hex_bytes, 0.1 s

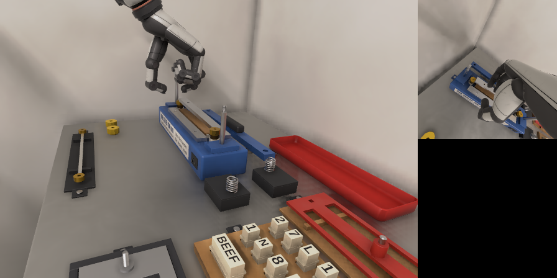R -80 150 667, -7 100 1, 89 6 46, 22, tips 23 35 156, 24 94 156, 9 62 105, -14 57 93, -30 55 84. Base. Camera 266, 2 38 93, 100 -5 0

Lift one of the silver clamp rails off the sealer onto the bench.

7E18187FE7EC81D7FADBD7FB812806800800800800800800800800800800800800800800800
